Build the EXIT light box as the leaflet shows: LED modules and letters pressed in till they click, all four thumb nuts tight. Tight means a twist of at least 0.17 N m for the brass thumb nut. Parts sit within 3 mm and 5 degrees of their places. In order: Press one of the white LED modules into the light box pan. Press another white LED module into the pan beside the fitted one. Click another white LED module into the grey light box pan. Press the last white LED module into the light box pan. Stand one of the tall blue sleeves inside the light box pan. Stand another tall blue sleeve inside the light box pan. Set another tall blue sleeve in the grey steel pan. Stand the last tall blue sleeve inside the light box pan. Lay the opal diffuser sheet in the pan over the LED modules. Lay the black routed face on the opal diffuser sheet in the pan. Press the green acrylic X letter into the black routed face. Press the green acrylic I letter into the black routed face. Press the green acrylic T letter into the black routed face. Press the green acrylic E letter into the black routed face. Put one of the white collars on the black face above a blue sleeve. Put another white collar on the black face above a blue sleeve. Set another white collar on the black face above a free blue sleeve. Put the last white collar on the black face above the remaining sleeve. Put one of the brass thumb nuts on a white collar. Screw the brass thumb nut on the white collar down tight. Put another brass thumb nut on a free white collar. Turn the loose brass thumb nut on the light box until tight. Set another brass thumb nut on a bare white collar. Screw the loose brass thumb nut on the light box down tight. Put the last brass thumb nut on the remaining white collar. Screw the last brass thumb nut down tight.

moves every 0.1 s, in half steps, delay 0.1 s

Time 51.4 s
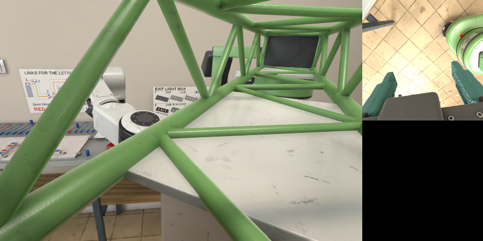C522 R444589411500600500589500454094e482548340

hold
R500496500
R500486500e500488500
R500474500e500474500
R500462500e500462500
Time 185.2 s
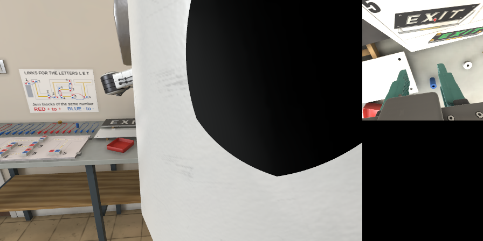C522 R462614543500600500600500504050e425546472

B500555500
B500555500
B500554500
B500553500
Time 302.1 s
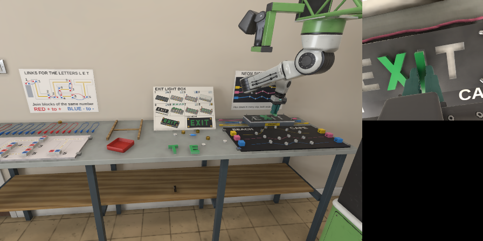C522 R673618590497598517599501511013e604556538

R498504499
hold
hold
R500504500500502500500
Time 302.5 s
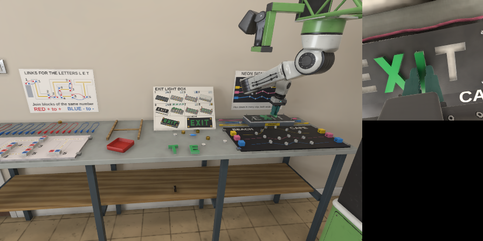C522 R673619590497598517599501511013e604557538

R500510500
R500516500
R501516498501500498500
R501516498
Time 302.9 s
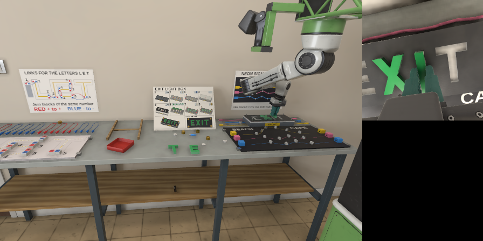C522 R673621590497598517599501511013e604557538

R498514499
R500514500
R500514500
R500518500
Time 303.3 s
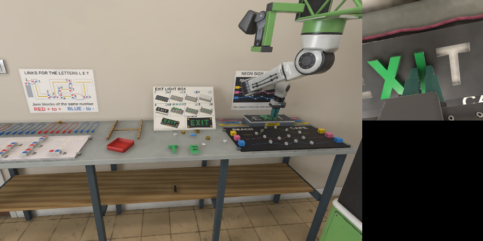C522 R673624590498598518599500511013e604559537

R500520500
R500520500
R500518500
R500510500
R498504499
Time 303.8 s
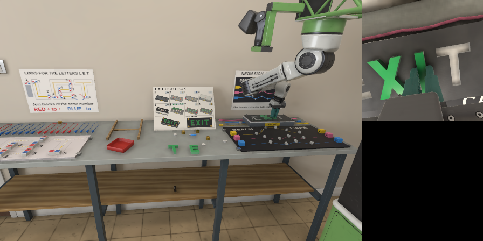C522 R673624590498598518599501511013e604559537

R500502500
hold
hold
R500500500
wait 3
R500500500500500500510
R500500500500500500509
hold
